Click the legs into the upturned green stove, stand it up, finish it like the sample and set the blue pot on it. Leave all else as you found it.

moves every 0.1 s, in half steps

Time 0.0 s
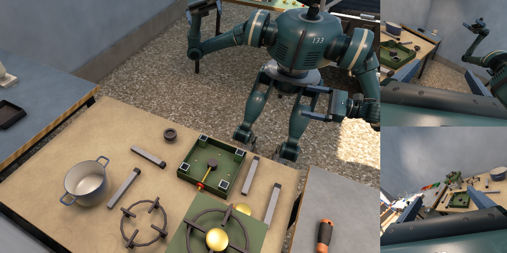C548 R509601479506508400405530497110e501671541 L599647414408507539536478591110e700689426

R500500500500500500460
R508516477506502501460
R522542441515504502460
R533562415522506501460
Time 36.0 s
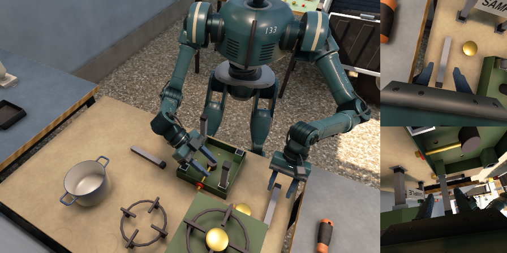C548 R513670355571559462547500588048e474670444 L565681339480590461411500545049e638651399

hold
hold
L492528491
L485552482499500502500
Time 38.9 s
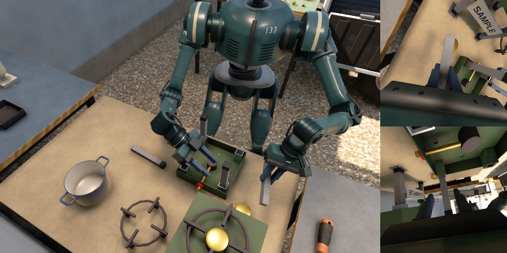C548 R513670355571559462547500588048e474670444 L554673347461590482408463514019e631653398

L478474534529480519500
L481474533527480518500
L481478533528480516500
L481480533530480517500
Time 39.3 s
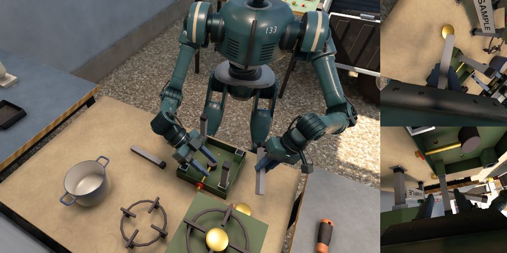C548 R513670355571559462547500588048e474670444 L550668354452587493413451492019e629655399

L483482534531482515500
L484482532531482513500
L484482532532482512500
L484482532532482512500
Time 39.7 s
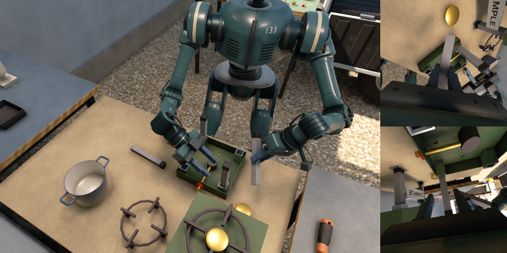C548 R513670355571559462547500588048e474670444 L546664361443582506421448469019e627658400

L487482531531482511500
L487484531531482511500
L487486531533482510500
L488486530534484508500
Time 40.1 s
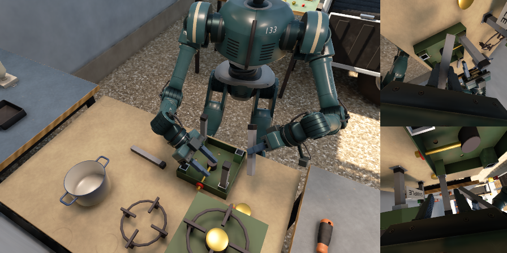C548 R513670355571559462547500588048e474670444 L544661367436575517430452447019e625661402

L490488529534486508500e486518513
L490492529535486506500
L490496529535486506500
L491498527535486504500
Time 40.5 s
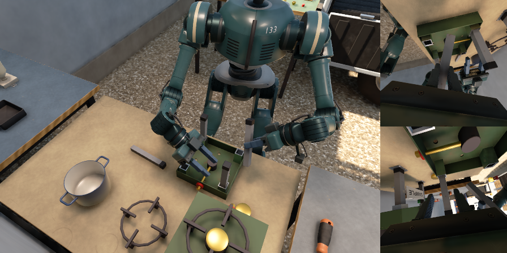C548 R513670355571559462547500588048e474670444 L542660373430565528439465429019e623664405

L491498527535486504500
L491500527536488505500
L492502526536488505500
L493504524536488505500
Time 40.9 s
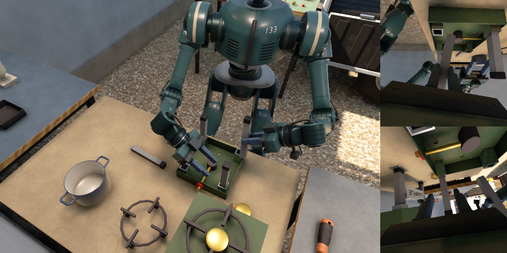C548 R513670355571559462547500588048e474670444 L540660379425554537447484417019e622669409

L493504524536488505500
L493504524533490503500e492524526
L496502516522494501500
hold
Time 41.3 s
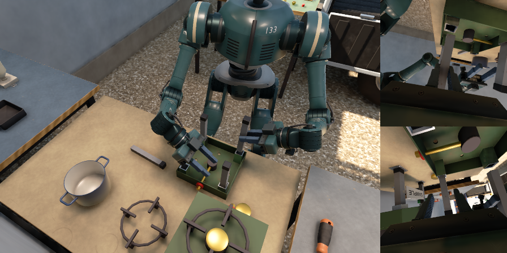C548 R513670355571559462547500588048e474670444 L539661383422545543452500412019e621673413

hold
L503508502498498499500
L505518503
L505522503
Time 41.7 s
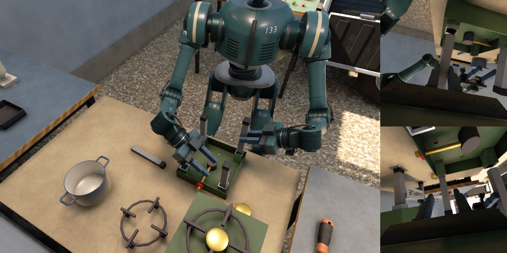C548 R513670355571559462547500588048e474670444 L540663383421545542453500412019e622674414

L503524499
L500528500
L502534501
L502546501
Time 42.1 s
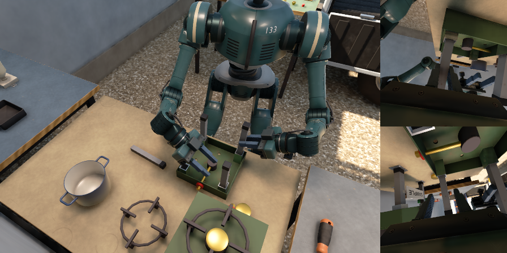C548 R513670355571559462547500588048e474670444 L540670383421545542453500412020e623675416

L500548500
L500544500
L502536501
L502532501
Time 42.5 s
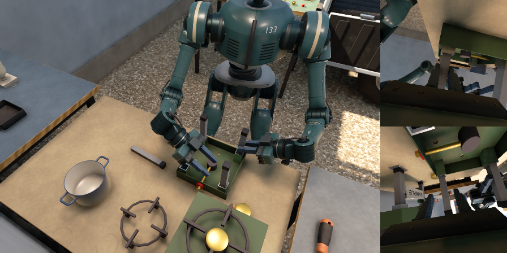C548 R513670355571559462547500588048e474670444 L540676383421545542453499412020e624677419

L502538501
hold
L503536499
Le498508508
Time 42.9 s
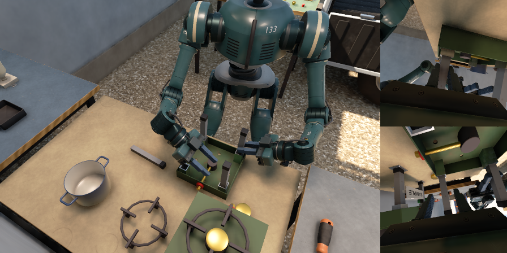C548 R513670356571558462547501588048e474670444 L540678383420543542453499412020e624677420

hold
hold
L503510499
L503494499
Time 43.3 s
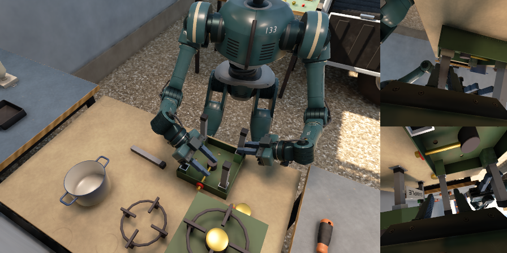C548 R513670355571558462547500588048e474671444 L540678383420543542453500412020e623678420

L503490499
hold
L502490501
hold
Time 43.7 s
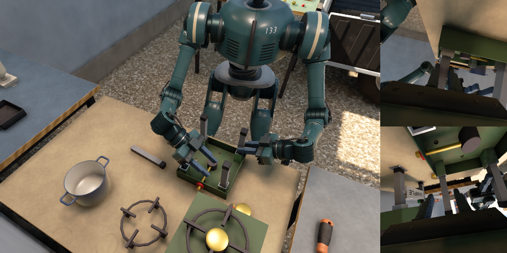C548 R513670355572559462547500588048e474670444 L540677383421546542453500412019e623677419

hold
L503498499
L503502499500500500529
L503504499
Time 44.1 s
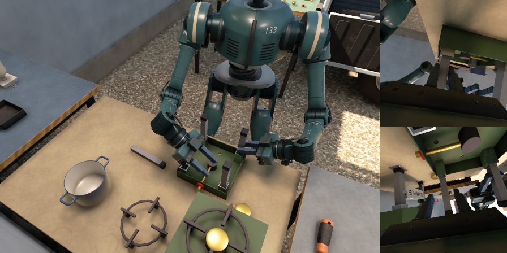C548 R513670355571559462547500588048e474670444 L540677383421545542453500412027e624677419

hold
L500504500
hold
hold
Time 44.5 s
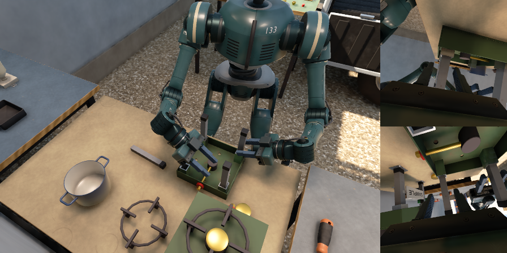C548 R513670355571559462547500588048e474670444 L540678383421546542453500412048e624677419

R496502502502500501500 L503498499
R477506512507500511500 L520488489
R454512524516500525500 L541478477
R441514531519502532500 L553472473
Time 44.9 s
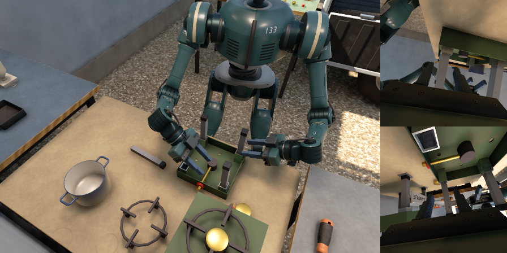C548 R507672359564569466547499588048e471669444 L545675380421546542453500412048e626676418

R438514531519502532500 L550472473
R440514532520502530500e470480499 L531482483
R438514531522502531500
R438514531521502533500e457468503
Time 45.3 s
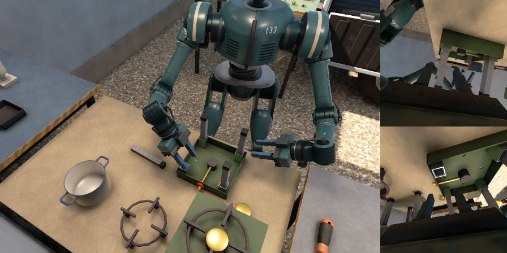C548 R494675365546586477549498587048e464664444 L551672377421546542453500412048e629673416

R438514531519502532500e440456507
R439512534519500532500e439450509
R439512534519500532500e444448509 Le494504503
R437512533519502532500e449448508 L500500500
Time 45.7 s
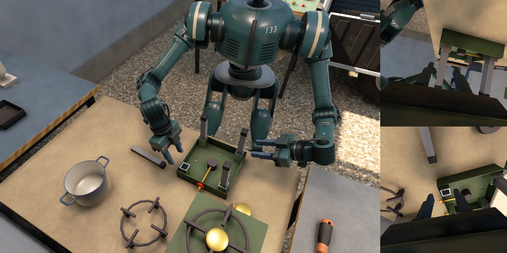C548 R480678372524596489550498586048e452654446 L551672377421546542453500412048e629673416

R437512533519504532500e455448506
R437510533519502532500e462448506
R437508533519502532500e467450504
R437508533519502532500e475456504
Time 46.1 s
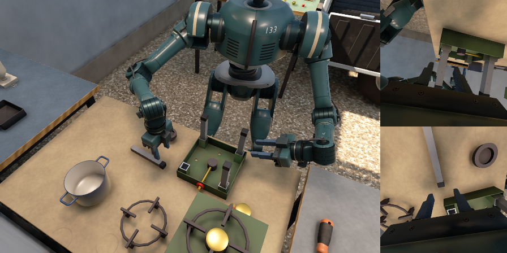C548 R467680379501600502553498585048e443644447 L551672377421546542453500412048e628674416

R438508531517502531500e477458503
R438508531517502531500e479458504
R441508531517504531500e483460502
R461504519511502520500e490474501
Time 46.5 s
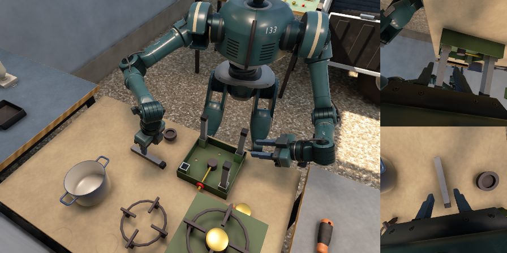C548 R454681386479597514555500584048e439635448 L551672377421546542453500412048e628674416

hold
hold
hold
hold
R495530504
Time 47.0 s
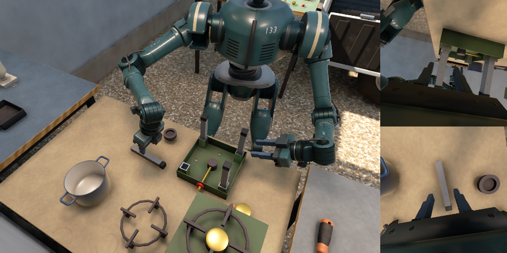C548 R454681386478597514554500584048e438634448 L551672377421546542453500412048e628674416

R489560507499500502500
R486570508
R490560506
R493552505502500501500
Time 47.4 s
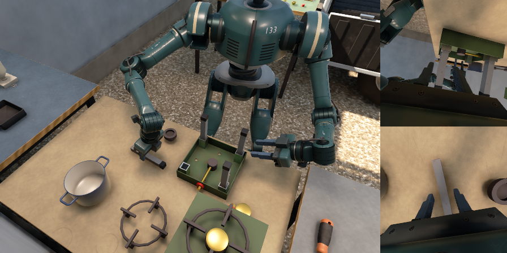C548 R451695388477596514554500584048e438638451 L551672377421546542453500412048e628674416

R494544503
R497524501
R499508502
R500500500
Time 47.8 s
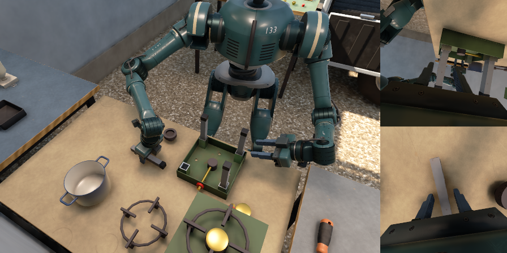C548 R450700388477596515554500584048e439640451 L551672377421546542453500412048e628674416

R500500500500500500460
R500500500500500500460
R500500500500500500460
R500500500500500500461
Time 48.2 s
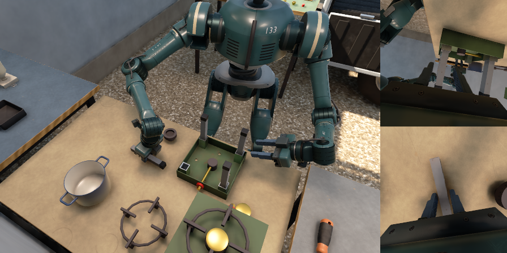C548 R450700388477596515554500584026e439640451 L551672377421546542453500412048e628674416

hold
hold
hold
hold
R504462498498500496500
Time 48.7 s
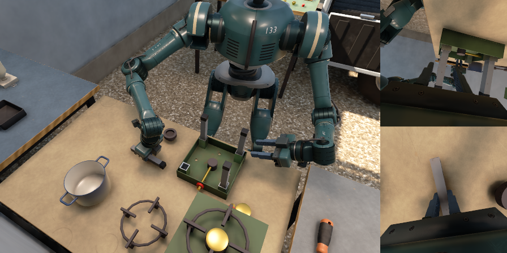C548 R451699388477596515554500584019e439640451 L551672377421546542453500412048e628674416

R509426496493500492500
R517420491491500483500
R526438487489500475500
R531450483485498470500
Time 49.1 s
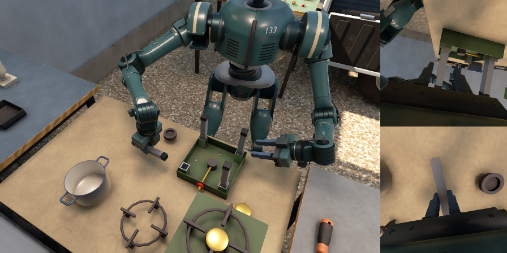C548 R455684386491599507554499584019e436636452 L551672377421546542453500412048e628674416

R533456482481498468500
R536460481482498467500
R536460481482498467500
R536462481480498466500
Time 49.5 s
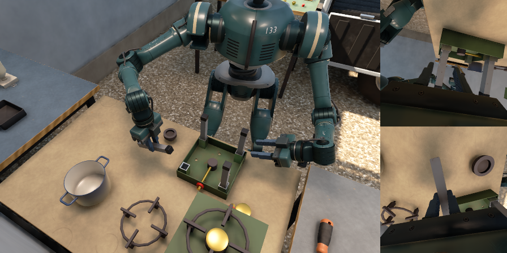C548 R462676382515599494552497585019e434635456 L551672377421546542453500412048e628674416

R536466481480498466500
R536470481480498466500
R536474481480498466500
R533476482479500467500
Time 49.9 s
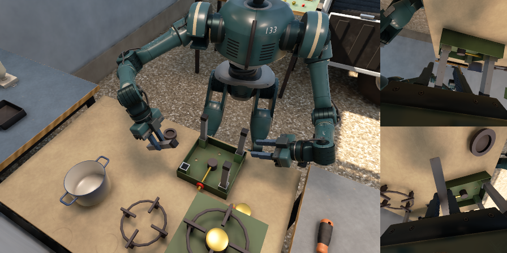C548 R470670378539590481551497586019e433637460 L551672377421546542453500412048e628674416

R533480482479500467500
R535482483480498466500
R536484481480498466500
R533484482479500467500
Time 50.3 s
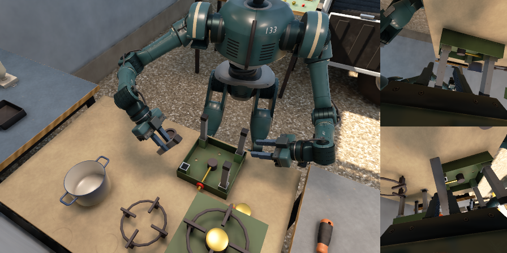C548 R477666374559574469549497587019e433641463 L551672377421546542453500412048e628674416

R533486482479500467500
R532488484479498467500
R532490484480498466500
R532490484480500466500
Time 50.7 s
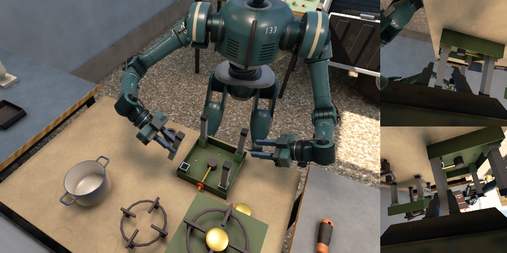C548 R484664370575553460548498588019e435648466 L551672377421546542453500412048e628674416

R532492484479500467500
R530494485479498467500
R527494485480498470500
R517496491488500481500
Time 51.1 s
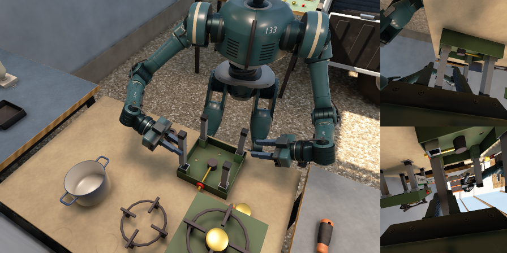C548 R490662367584529455547500588019e440656467 L551672377421546542453500412048e628674416

R506498497495502493500
hold
hold
R502508501502498501500
